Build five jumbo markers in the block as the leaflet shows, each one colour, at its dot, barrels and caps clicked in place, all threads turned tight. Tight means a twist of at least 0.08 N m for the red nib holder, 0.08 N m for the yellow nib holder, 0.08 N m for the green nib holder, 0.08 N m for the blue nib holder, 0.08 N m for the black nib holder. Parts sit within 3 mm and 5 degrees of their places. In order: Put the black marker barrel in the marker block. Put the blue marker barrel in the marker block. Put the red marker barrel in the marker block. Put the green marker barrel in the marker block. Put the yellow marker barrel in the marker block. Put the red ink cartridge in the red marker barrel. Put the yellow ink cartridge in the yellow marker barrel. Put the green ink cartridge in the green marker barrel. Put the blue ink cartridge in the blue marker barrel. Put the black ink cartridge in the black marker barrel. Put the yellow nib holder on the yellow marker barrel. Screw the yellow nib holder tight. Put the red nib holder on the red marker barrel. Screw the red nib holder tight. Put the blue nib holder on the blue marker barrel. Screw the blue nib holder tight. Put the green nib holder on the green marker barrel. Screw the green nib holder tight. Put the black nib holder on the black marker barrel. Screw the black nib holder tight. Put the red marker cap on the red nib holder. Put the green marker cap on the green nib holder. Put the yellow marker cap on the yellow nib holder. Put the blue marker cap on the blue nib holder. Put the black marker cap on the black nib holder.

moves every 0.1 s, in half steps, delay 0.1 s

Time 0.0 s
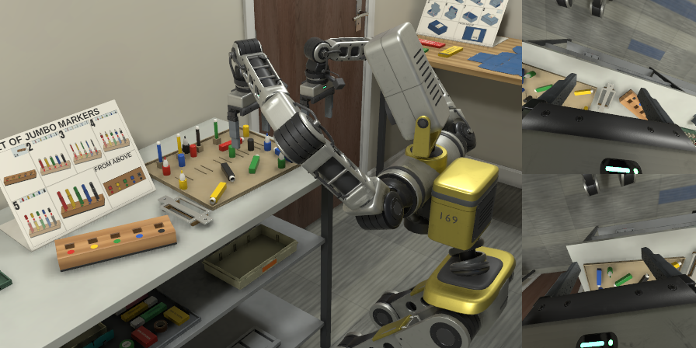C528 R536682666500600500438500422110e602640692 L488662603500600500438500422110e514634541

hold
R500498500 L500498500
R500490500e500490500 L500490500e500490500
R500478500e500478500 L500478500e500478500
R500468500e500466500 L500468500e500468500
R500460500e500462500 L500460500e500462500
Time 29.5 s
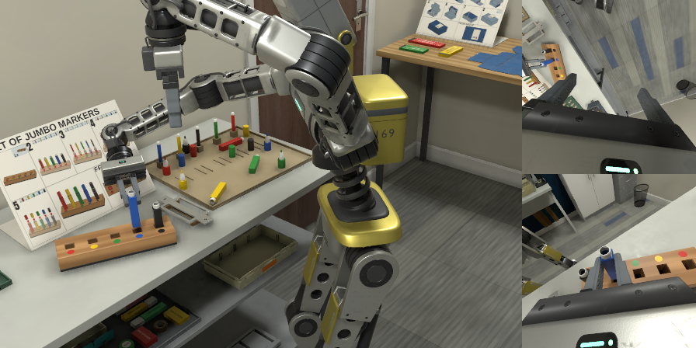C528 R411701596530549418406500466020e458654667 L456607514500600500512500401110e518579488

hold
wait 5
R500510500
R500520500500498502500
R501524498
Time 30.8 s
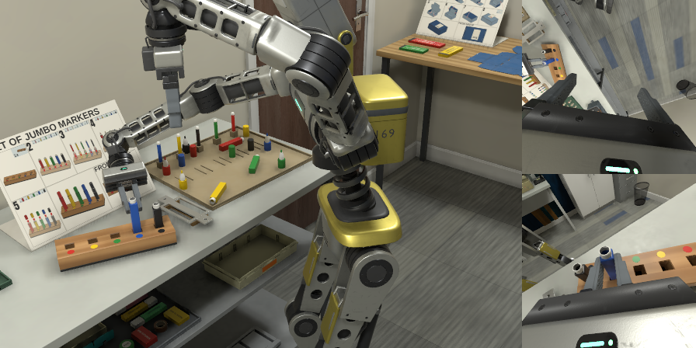C528 R411707596530550418406500466020e458657665 L456607514500600500512500401110e518579488

R500534500
R500530500
R500532500
R500524500
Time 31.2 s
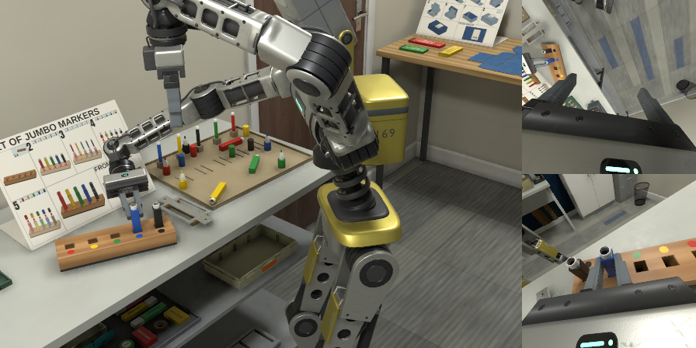C528 R411712596530549418406500466020e458660662 L457607514500600500512500401110e518579488

R500516500
R500514500
hold
hold
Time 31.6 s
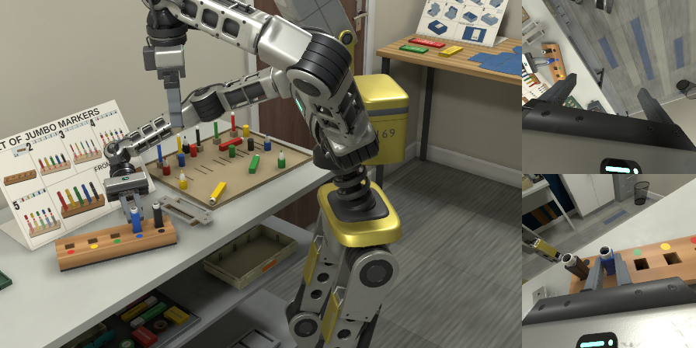C528 R411714596530549418406500465020e458661660 L457607514500600500512500401110e518579488

R500508500
R500502500502500501516
R500500500
hold
hold
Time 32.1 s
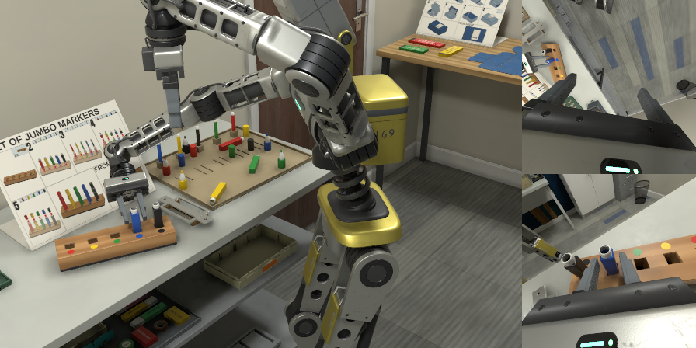C528 R411714596530550418406500465036e458660661 L456607514500600500512500401110e518579488

R499498504
R493488524
R492476551502502500500
R506476579509504496500
